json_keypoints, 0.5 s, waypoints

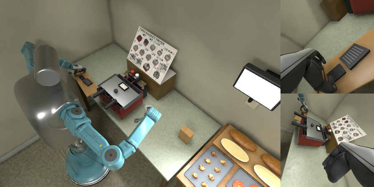R 402 -419 1132, 0 0 -100, 64 77 0, 0, tips 21 44 81, 17 48 124, 6 44 75. L 365 474 850, 0 -1 -100, -100 0 0, 30, tips 16 -16 107, 16 -78 108, 6 -43 74. Base. Camera -28 -849 2139, 41 47 -78, 75 -66 -1
{"right": {"points": [402.1, -419.1, 1251.8, 395.6, -426.9, 1131.8, 408.5, -411.6, 1131.7], "thumb": [20.7, 43.9, 80.7], "index": [17.3, 47.7, 124.5], "middle": [5.9, 43.9, 74.7]}, "left": {"points": [365.8, 474.3, 970.5, 340.4, 473.5, 850.6, 390.2, 473.6, 850.4], "thumb": [16.1, -15.9, 107.0], "index": [16.1, -78.2, 107.9], "middle": [6.5, -43.3, 73.8]}, "base": [0.0, 0.0, 0.000]}

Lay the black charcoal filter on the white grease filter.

{"right": {"points": [402.1, -419.4, 1251.6, 395.7, -427.3, 1131.6, 408.6, -412.0, 1131.6], "thumb": [20.6, 43.9, 80.6], "index": [17.3, 48.5, 124.7], "middle": [6.0, 43.9, 74.6]}, "left": {"points": [365.7, 473.1, 925.1, 340.9, 473.2, 805.1, 391.1, 473.4, 805.2], "thumb": [16.4, -16.4, 107.0], "index": [16.1, -78.1, 107.9], "middle": [6.5, -43.3, 73.9]}}
